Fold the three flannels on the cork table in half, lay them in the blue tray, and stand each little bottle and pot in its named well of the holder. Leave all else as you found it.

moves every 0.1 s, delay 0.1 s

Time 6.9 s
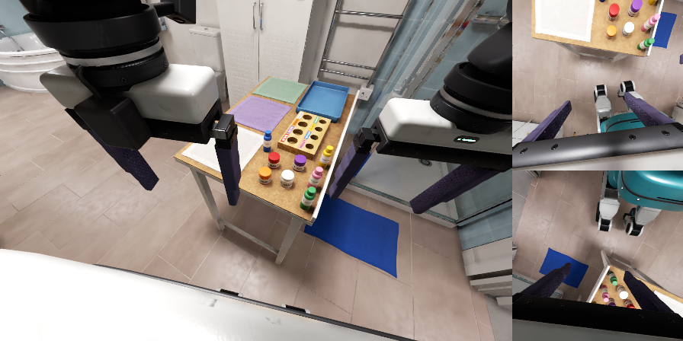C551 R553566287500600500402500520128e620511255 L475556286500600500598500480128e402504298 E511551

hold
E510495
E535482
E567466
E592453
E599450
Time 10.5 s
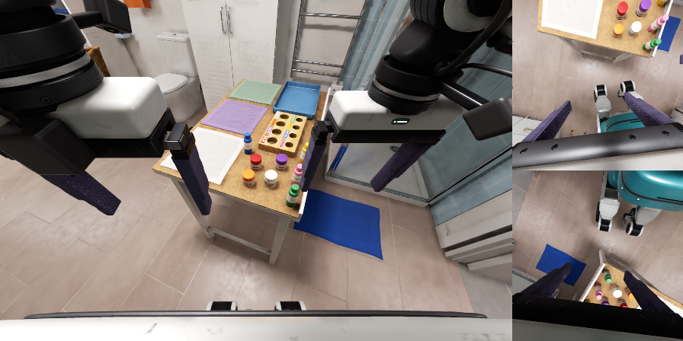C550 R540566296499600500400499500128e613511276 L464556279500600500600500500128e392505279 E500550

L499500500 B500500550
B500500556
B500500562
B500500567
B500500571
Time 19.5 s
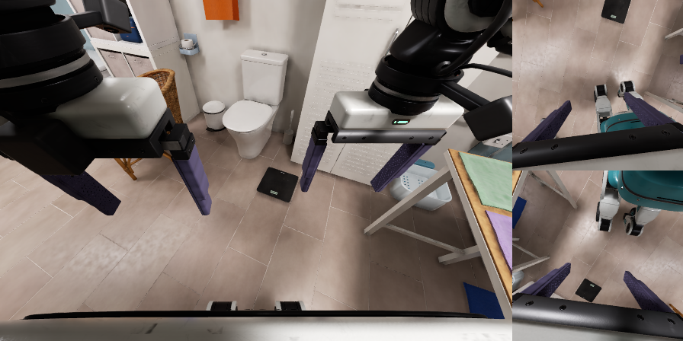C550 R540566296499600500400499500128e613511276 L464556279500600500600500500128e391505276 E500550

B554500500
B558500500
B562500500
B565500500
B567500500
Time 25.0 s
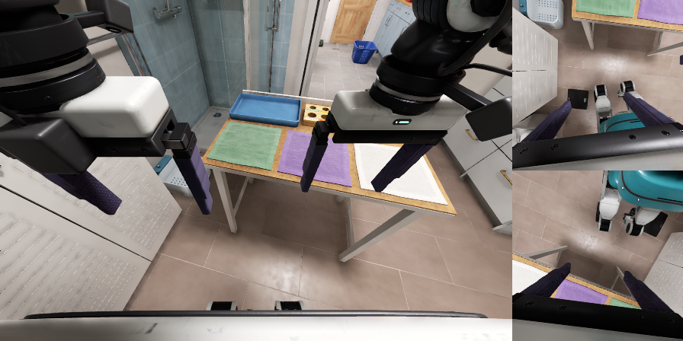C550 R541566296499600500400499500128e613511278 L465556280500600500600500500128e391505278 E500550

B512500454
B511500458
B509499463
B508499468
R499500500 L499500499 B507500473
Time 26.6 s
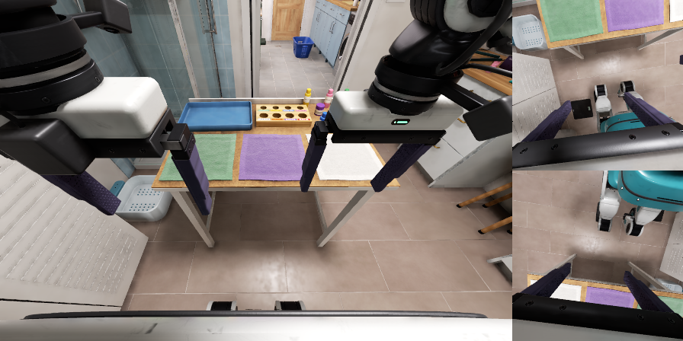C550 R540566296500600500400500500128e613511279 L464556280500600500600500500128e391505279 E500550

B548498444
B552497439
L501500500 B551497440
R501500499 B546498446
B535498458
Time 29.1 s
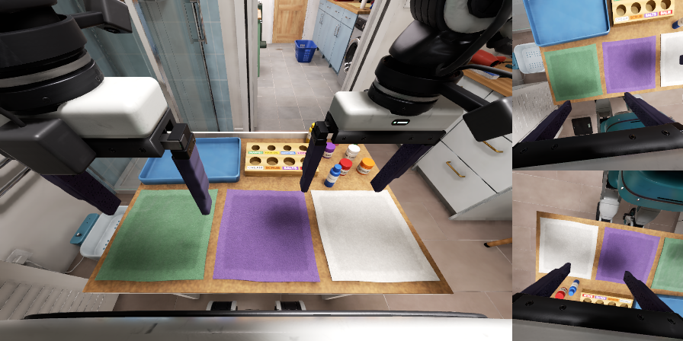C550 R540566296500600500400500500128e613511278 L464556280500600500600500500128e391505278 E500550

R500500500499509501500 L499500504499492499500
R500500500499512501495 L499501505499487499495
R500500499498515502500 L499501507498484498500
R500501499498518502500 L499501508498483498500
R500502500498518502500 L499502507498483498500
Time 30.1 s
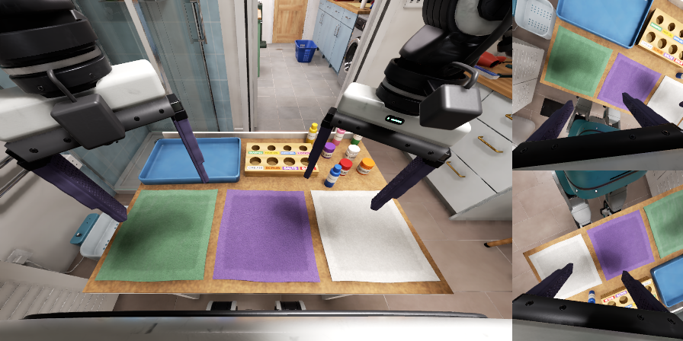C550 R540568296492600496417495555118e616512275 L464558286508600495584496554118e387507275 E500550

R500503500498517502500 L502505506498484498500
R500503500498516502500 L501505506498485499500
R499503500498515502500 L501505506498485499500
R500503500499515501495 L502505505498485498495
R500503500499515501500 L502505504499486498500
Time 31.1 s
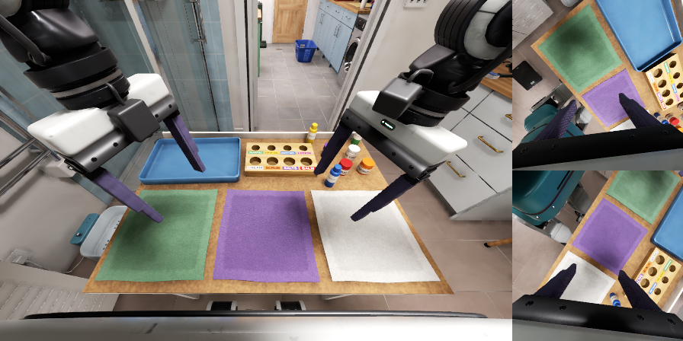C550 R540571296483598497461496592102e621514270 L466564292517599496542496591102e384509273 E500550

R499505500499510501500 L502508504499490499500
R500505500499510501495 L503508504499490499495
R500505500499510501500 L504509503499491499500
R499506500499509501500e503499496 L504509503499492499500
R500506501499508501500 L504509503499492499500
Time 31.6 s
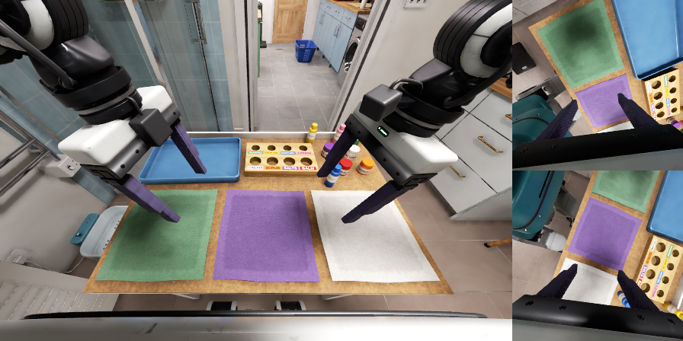C550 R540574296480598498481498598097e622515268 L468569294520598498524498597097e383511273 E500550

R500506501499507501495 L504510503499493499494
R500507500499506501500 L504510503499494499500
R500507500500506501500 L504510503499494499500
R500507500500506501500 L504511502500495500500
R500507500499505500495 L504511502500495500495
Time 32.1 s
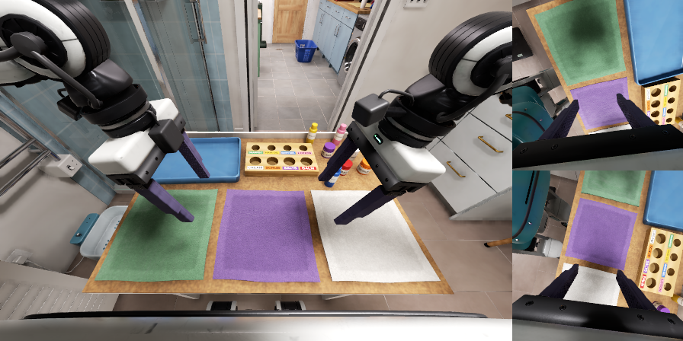C550 R540577296479598500493499600092e623516267 L470574296521598498512499599091e384513274 E500550

R500508500499504500500 L505511502500496499500
R499508500500503501500 L504511502499497499500
R500508500500503501500 L504512502500497500500e503499503
R501508500500502500495 L505512502500497500495
R500509500500502500500 L506512502
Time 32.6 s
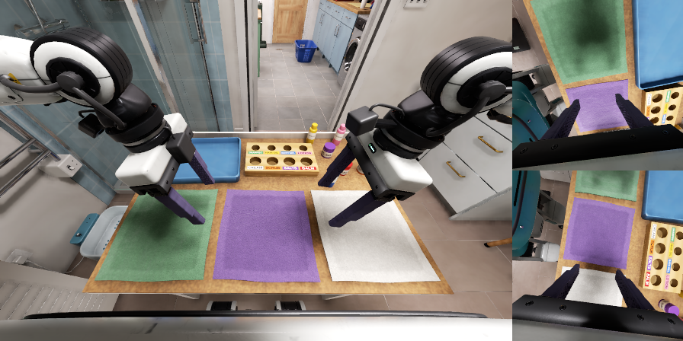C550 R540582296477597500501500600087e624518266 L472580297522598499504500600086e385514276 E500550

R499509500500501500495 L505513502500499500495
R499510501 L505514501
R498512500500500500495 L506515501500500500495
R495518500 L508519501
R491523500500500500494 L509523501500500499494
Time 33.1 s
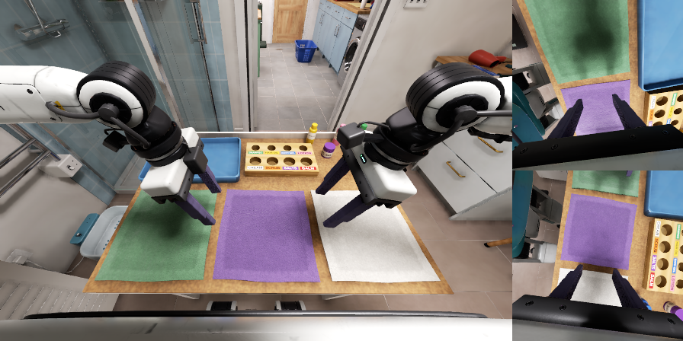C550 R539589296478597501502500600072e624520268 L476589298522598499503500600071e388516280 E500550

R489526500 L510526500
R487528500500500500495e491506514 L511527499500500500495
R488527501 L512526499
R490523501 L510523499
R493516500 L506516499
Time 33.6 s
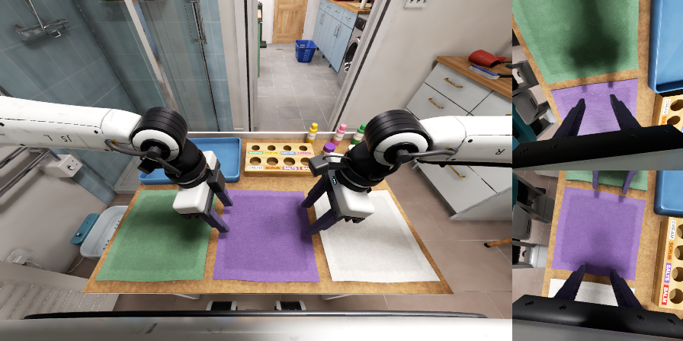C550 R533603296478598500502500600061e619525275 L482604297522598499503501600060e394523286 E500550

R496509500 L504509500
R498504500
hold
R500500500
hold
L500500500
R500501500 L500501500
R499502499 L500502499
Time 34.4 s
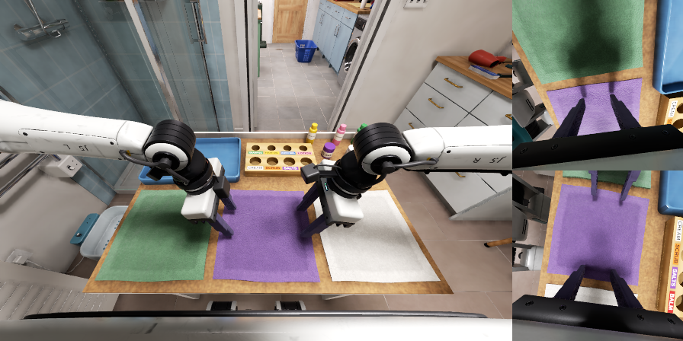C550 R531607296478597501502500600061e617527277 L483607297522597499503500600060e396525288 E500550

R499505498 L500505498
R498507497500501500500 L500507497
R498507497 L500507497
R498506497 L500506498501500500500e499500500
R498505498 L500505499e499499500
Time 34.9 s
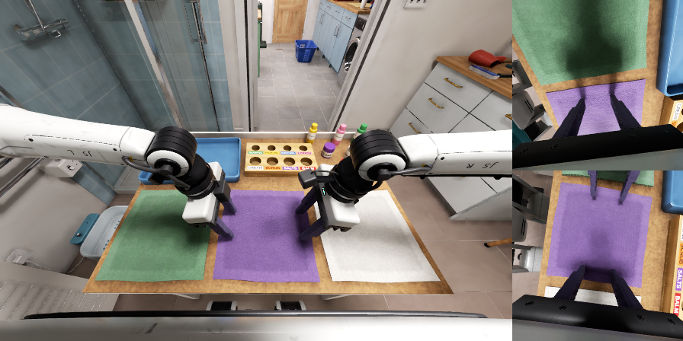C550 R530610295478598501503500600061e617528278 L483610296522598499503500600060e396526288 E500550

R499503498 L500503499
hold
hold
hold
R500501500
L500501500
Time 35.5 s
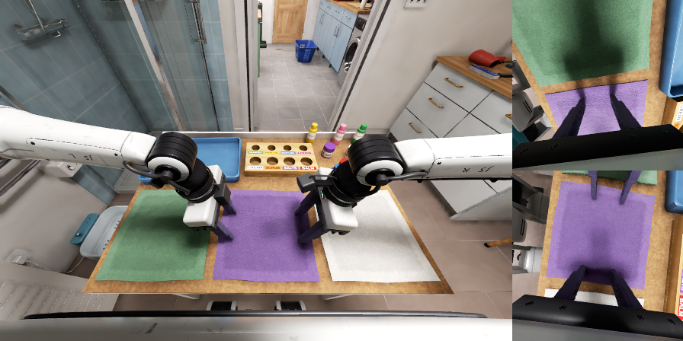C550 R530611294478597501503500600061e616529278 L483611296522598500503500600060e396526288 E500550

R500501500 L500502500
R500502500
R500503500 L500501500
R500503500 L500501500
R500503500 L500501500
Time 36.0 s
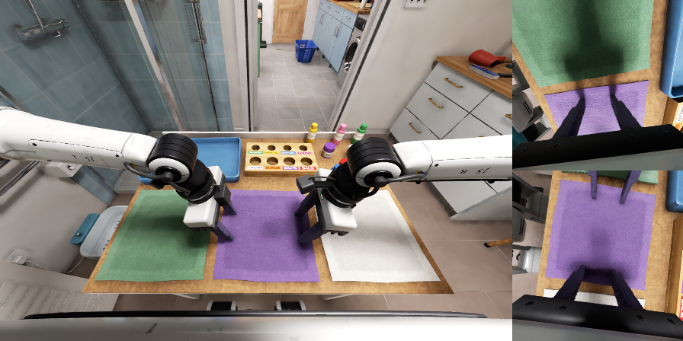C550 R530612294478597501503500600061e616529278 L483612296522598500503500600060e396527288 E500550

R500503500 L500501500
R500502500 L500501500
R500502500 L500501500
R500503500 L500501500
R500503500 L500501500
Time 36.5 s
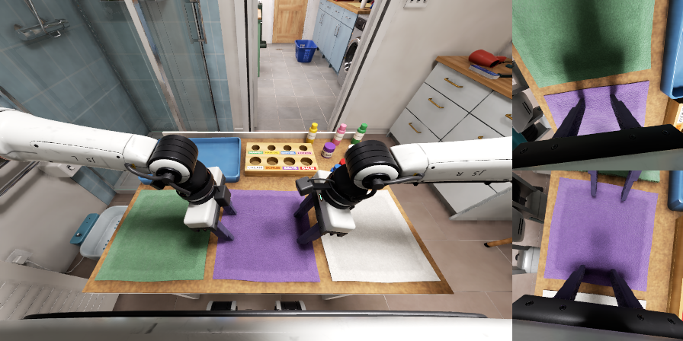C550 R530614294478597501503500600061e616530279 L483613296522598500503500600060e396527289 E500550

R500502500 L500501500
R500502500
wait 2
L500501501
R500502500 L500502501
R500503500 L500502500
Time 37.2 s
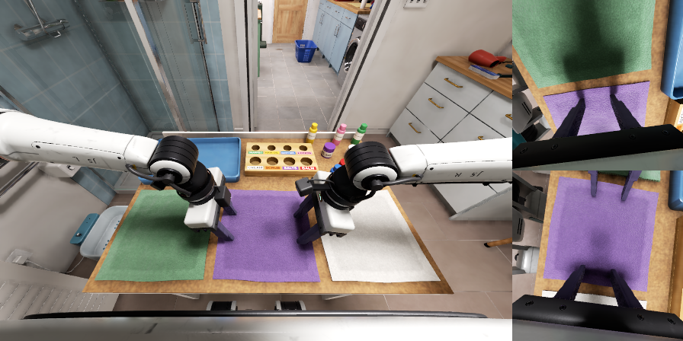C550 R530614294478597501503500600061e616530279 L483613296522598500503500600060e396527289 E500550

L500502500
L500503500
hold
L500502500
hold
L500502500
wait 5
R500503500500500500493 L500502500500500500493
hold
hold
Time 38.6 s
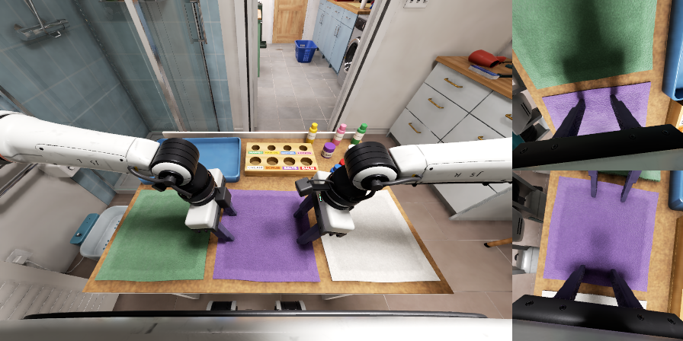C550 R530614294478598501503500600061e616530279 L483614296522598500503499600060e396528289 E500550

R500502500 L500502500500500500504
hold
hold
hold
L500501500
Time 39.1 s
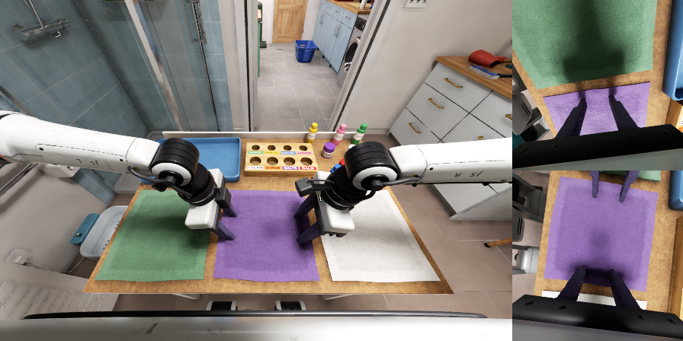C550 R530614294478598501503500600054e616530279 L483614296522598500503499600054e396528289 E500550

R500503500500500501493 L500501500500500500493
L500502500
hold
L500502500500500500504
hold
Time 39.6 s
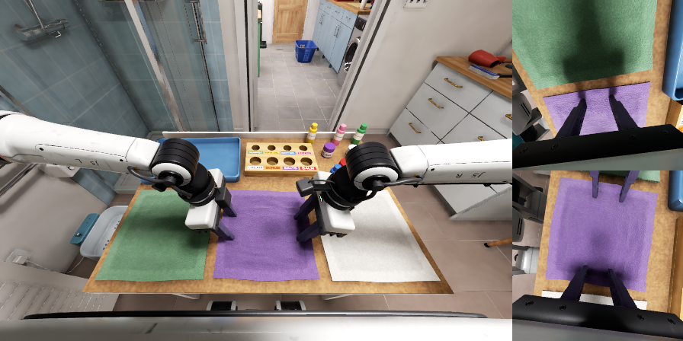C550 R530614294477597501503500600048e616531278 L483614296522598500503499600054e396528289 E500550

hold
R500502500500500500493 L500502500500500500494
hold
R500503500
hold
hold
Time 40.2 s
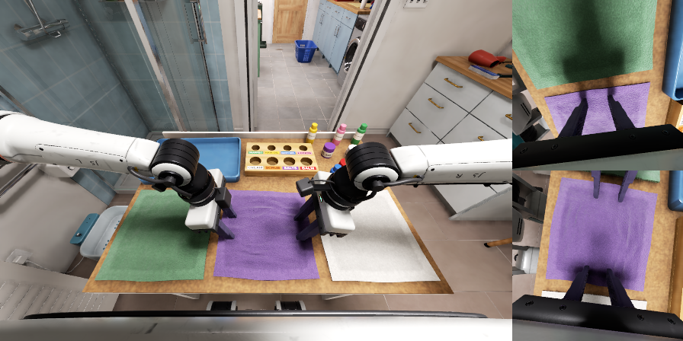C550 R530614294477597501503499600041e616531278 L483614296522598500503499600042e396528289 E500550

R500500500 L500500500
hold
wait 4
R500502500 L500502500
hold
R500503500 L500502501
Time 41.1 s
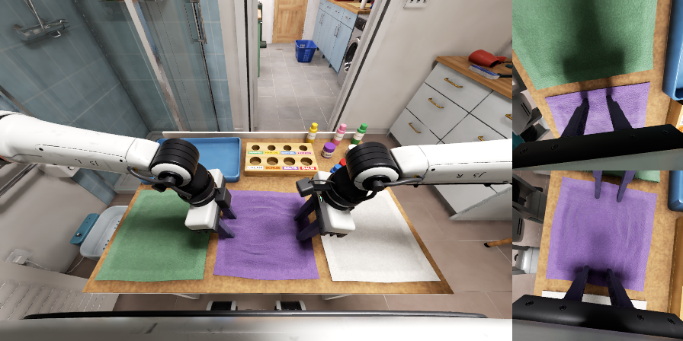C550 R530614294477597501503499600041e617531278 L483614296522598500503499600042e396528289 E500550

L500503501
hold
R500503500500500500495 L500503500500500500494
hold
R500503500500500500494 L500503500500500500493
R500503501
R500503501500500500495 L500503501500500500495
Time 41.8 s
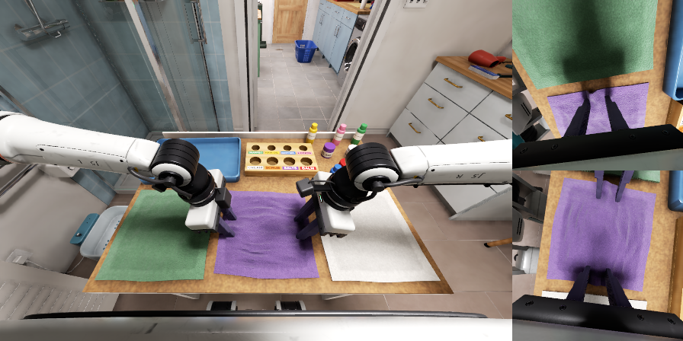C550 R530614294477597501503499600036e617531279 L483614296522597500503499600035e396528289 E500550

hold
R500503501500500500493 L500503501500500500493
hold
R500504500500500500495 L500504501500500500495
hold
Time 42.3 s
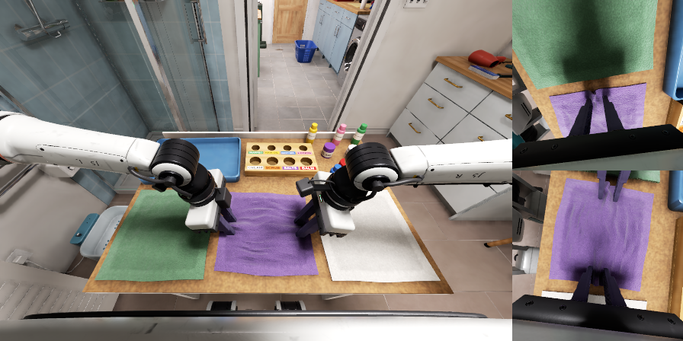C550 R530614294477597501503499600021e616531279 L483614296522597500503499600021e396528289 E500550

R500503500500500500493 L500503501500500500493
hold
R500503501500500500495 L499503501500500500495
hold
R500503501500500500497 L499504501500500501496
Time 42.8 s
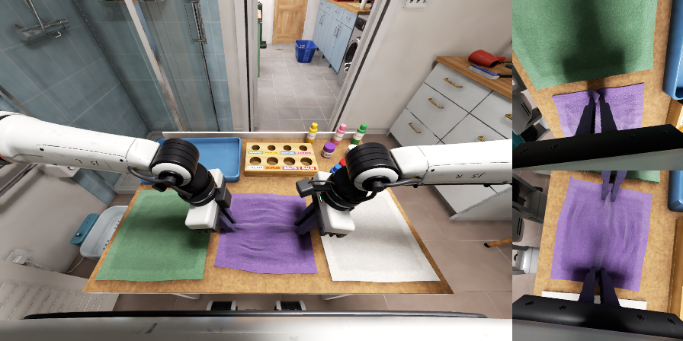C550 R529614294477597501503499600010e616531279 L483614296523597500503499600011e396528289 E500550

hold
R501504501 L499503500
hold
R500503501
L499503500500500500490
hold
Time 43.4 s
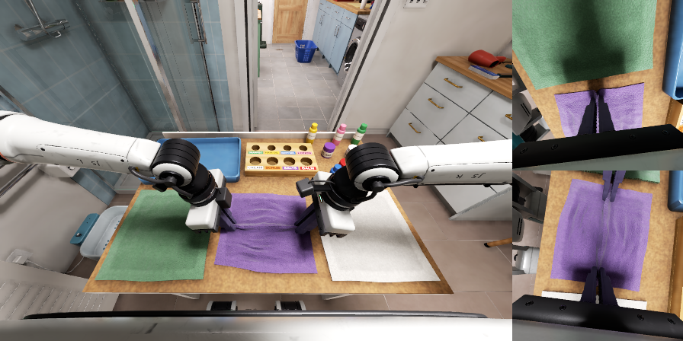C550 R529614294477597501503499600006e617531279 L483614296522598500503499600004e397528289 E500550

hold
hold
L499504501
hold
hold
hold
L499503500
hold
hold
hold
L499504501
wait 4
L499503500
hold
hold
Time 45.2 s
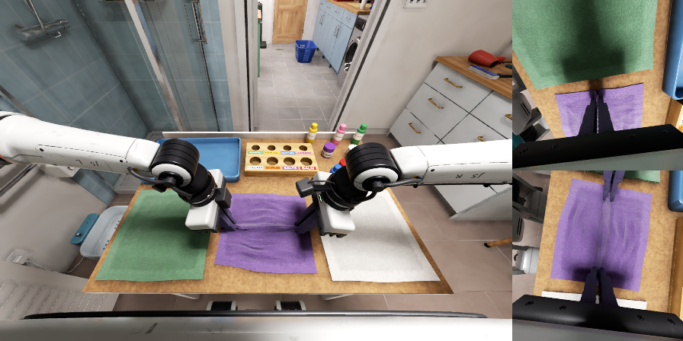C550 R529614294477597501503499600006e616531279 L483614296522597500503499600004e396528289 E500550

hold
L499504501
hold
hold
hold
hold
L499503500
hold
hold
hold
hold
hold
L499504501
hold
hold
L499503500
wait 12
L499504501
hold
hold
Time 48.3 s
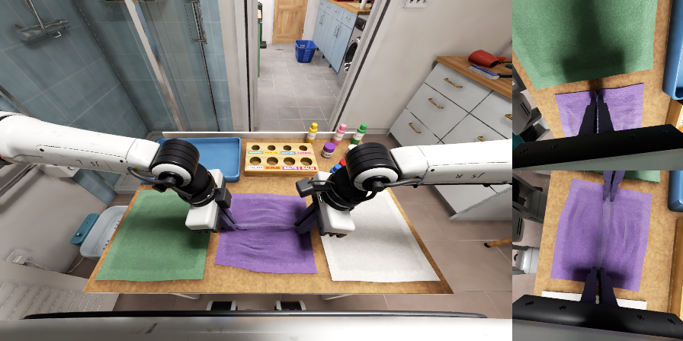C550 R529614294477597502503499600006e616531279 L483614296522597500503499600004e396528289 E500550

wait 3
R501501501 L499501500
R501498501499500500500 L499497500
R500492501 L499492500
R500485501 L500485500499500500500
R500480500 L500481500
R500479499 L500479500
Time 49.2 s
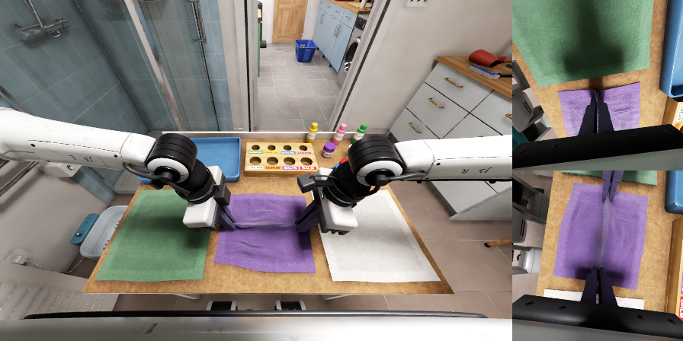C550 R530610294477597501503500600006e617529278 L483610296523597500503500600004e396526288 E500550

R500479500 L500478500
R500479500499500499500 L500478500
R500478500 L500479500
R500479501 L499479500
R500479501 L499479501
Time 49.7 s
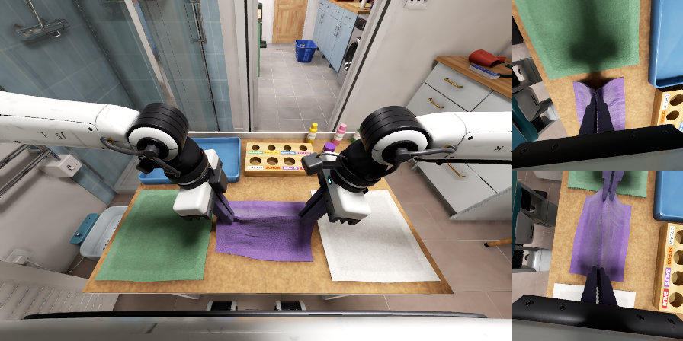C550 R530598294478597500503501600006e617524277 L483598296522597500503500600004e395521286 E500550

R500480501e499487498 L499480502e501488497
R498480503501500500500 L498480503500500501500
R497480505502500500500 L497480504501500501500
R496480507502500499500 L496480506502499500500
R495480509502499499500 L494480507503499500500
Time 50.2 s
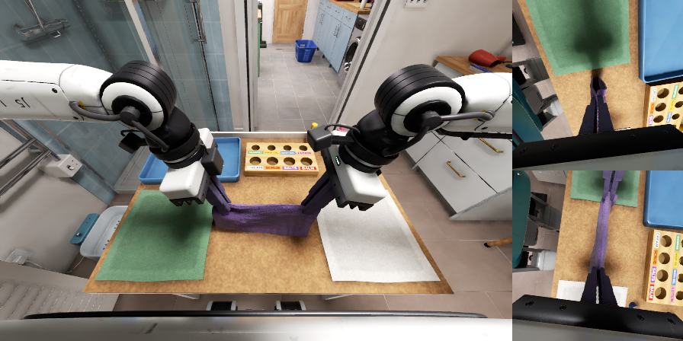C550 R529587296477597502503499600006e617518276 L482587297522598500503499600004e394515284 E500550

R494481510503499500500 L493481509503500500500
R494481511503499500500 L494481510503500500500
R494483510503499500500 L494483509503499500500
R494486509503500500500 L494486508
R496490507502500500500 L496490506502500500500
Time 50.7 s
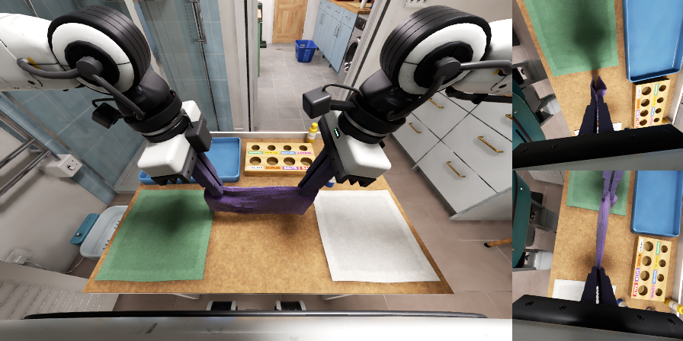C550 R526576301478597506501494600006e613513278 L479576302522597506501493600004e391511281 E500550

R498494505 L498494504
hold
R500499500
R500500500
hold
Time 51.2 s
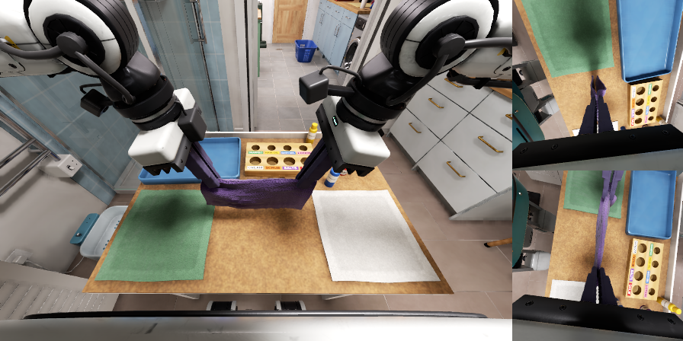C550 R524573303478597508501492600006e612512279 L478573303522597508501492600004e390510280 E500550

hold
hold
hold
hold
hold
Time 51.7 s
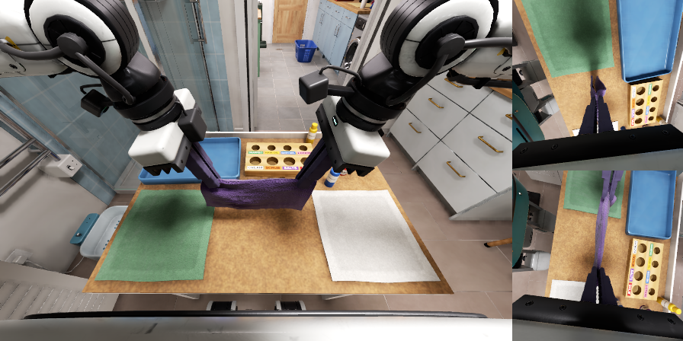C550 R524573303478597508501492600006e612512279 L478573303522597508501492600004e390510280 E500550

hold
hold
hold
hold
hold
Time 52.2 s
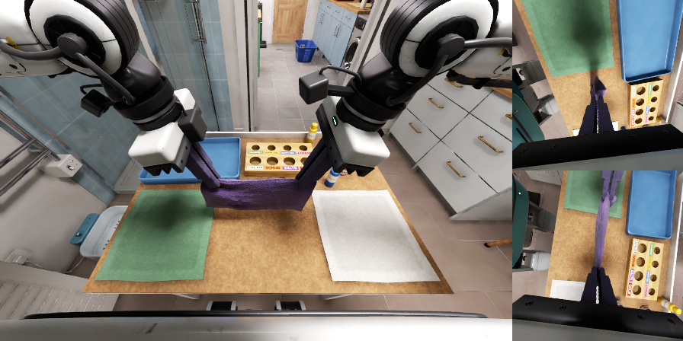C550 R524573303478597508501492600006e612512279 L478573303522597508501492600004e390510280 E500550

hold
hold
hold
hold
hold
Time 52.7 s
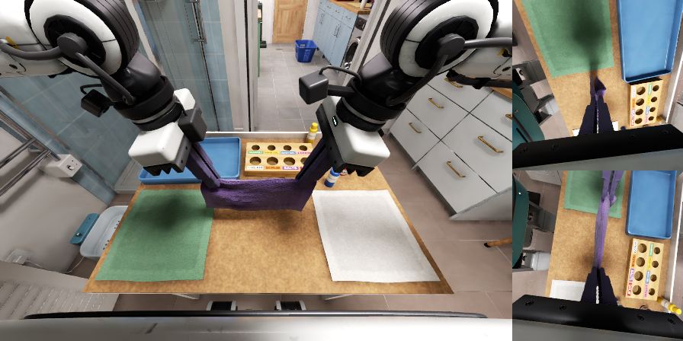C550 R524573303478597508501492600006e612512279 L478573303522597508501492600004e390510280 E500550

hold
hold
hold
hold
hold
hold
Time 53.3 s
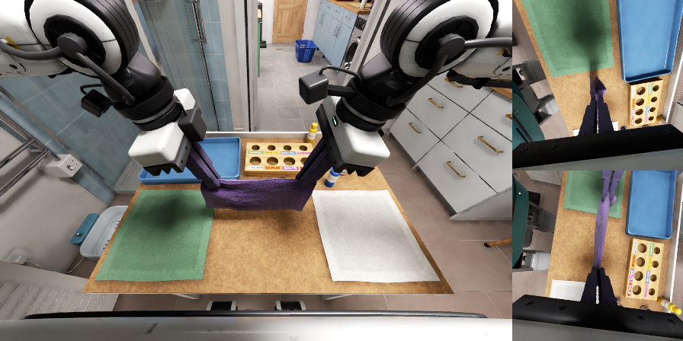C550 R524573303478597508501492600006e612512279 L478573303522597508501492600004e390510280 E500550

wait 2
R497499502501500500500 L497499502501500500500
R494499505 L493498505
R489498511502499500500 L488498510502500500500
R484497516503499500500 L484497515503499500500e491501491
R480496519504500500500 L480497519504499500500e489501489
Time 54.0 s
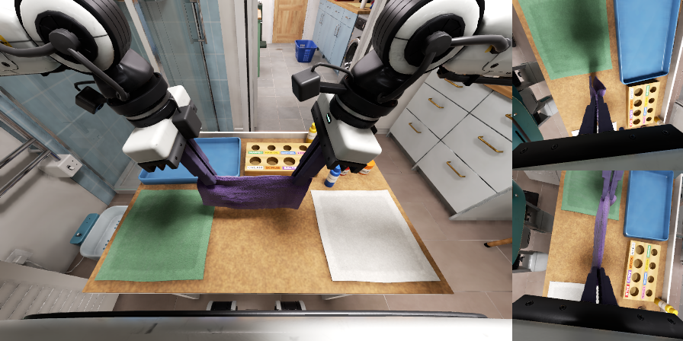C550 R522573305478597509501491600006e609511281 L476572305522597509501491600004e388511278 E500550

R478496521504500500500 L478496522505500500500
R478497522504499500500 L478497522505500501500
R478497523504499500500 L478497522504499501500
R479497524505499500500e479495510 L478497523504499500500
R479498523505500501500e480495508 L478498523505500500500
